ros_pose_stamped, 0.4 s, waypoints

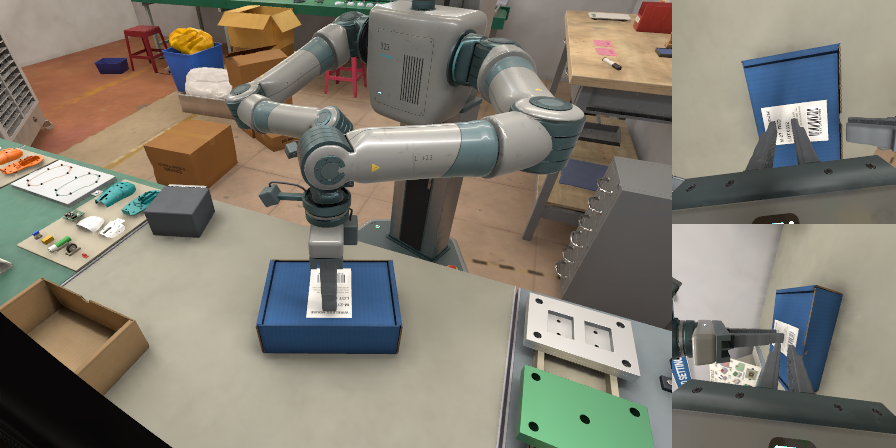R 660 259 125, 63 60 -50, -36 -34 -87, 13. L 734 331 92, 5 5 -100, -72 -69 -7, 27. Base. Camera 1022 643 595, -54 -55 -63, -71 71 -1
right_pose: {position: {x: 0.6598, y: 0.2587, z: 0.1247}, orientation: {x: -0.795, y: 0.341, z: -0.197, w: 0.462}}
right_gripper: {position: 0.0130}
left_pose: {position: {x: 0.7338, y: 0.3309, z: 0.0925}, orientation: {x: -0.920, y: 0.391, z: -0.014, w: 0.032}}
left_gripper: {position: 0.0272}
base: {forward: 0.0000, left: 0.0000, turn_left: 0.000}

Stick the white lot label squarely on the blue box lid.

right_pose: {position: {x: 0.6863, y: 0.1887, z: 0.1622}, orientation: {x: -0.818, y: 0.349, z: -0.182, w: 0.420}}
right_gripper: {position: 0.0702}
left_pose: {position: {x: 0.7224, y: 0.3193, z: 0.1096}, orientation: {x: -0.920, y: 0.390, z: -0.016, w: 0.034}}
left_gripper: {position: 0.0274}
base: {forward: 0.0001, left: -0.0001, turn_left: 0.000}
